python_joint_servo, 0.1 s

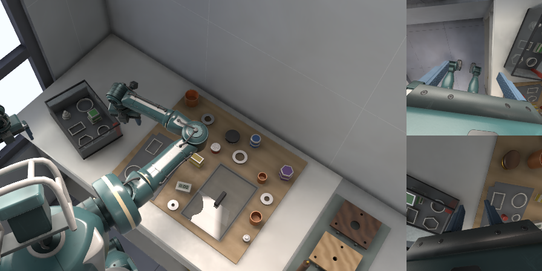R joints 83 83 -78 111 82 -98 73, 384 -442 920, 2 -16 -99, -71 -70 10, 45. L joints 108 4 -91 74 -73 96 -109, 463 -42 1028, 0 0 -100, 0 -100 0, 110. Torso joints 330. Base. Camera -497 -93 2386, 40 -31 -86, -58 -81 3
right.servo_j([1.444, 1.446, -1.366, 1.942, 1.438, -1.708, 1.267])
right.gripper.move(0.045)
left.servo_j([1.885, 0.078, -1.582, 1.295, -1.271, 1.667, -1.911])
left.gripper.move(0.110)
torso.move(0.330)
base.move(0.000, 0.000, 0.000)

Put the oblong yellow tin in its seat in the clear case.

right.servo_j([1.423, 1.583, -1.359, 2.006, 1.475, -1.670, 1.044])
